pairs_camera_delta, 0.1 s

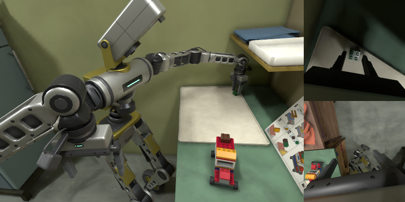R -133 168 413, 10 86 50, -99 8 7, 110. L 561 -69 1138, 10 85 51, 19 49 -85, 48. Base. Camera 609, -10 -86 -51

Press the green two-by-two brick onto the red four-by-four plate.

R: position x=+0 y=+0 z=+0 | L: position x=+1 y=+10 z=+6 rotation rx=+0.0 ry=+0.1 rz=+0.0
